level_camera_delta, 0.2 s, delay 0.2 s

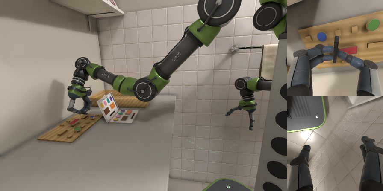R 568 437 889, -17 95 26, -53 -31 79, 126, tips 0 -75 146, 12 74 147, -12 74 147. L -325 277 731, 2 100 2, -49 3 -87, 6, tips 0 13 129, 12 -11 130, -12 -11 130. Base. Camera 1130, -1 26 96, 100 5 0

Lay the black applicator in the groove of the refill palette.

Ri500500500m500500500 L519497437499540499499t500499500i500501500m500501500 B500500500
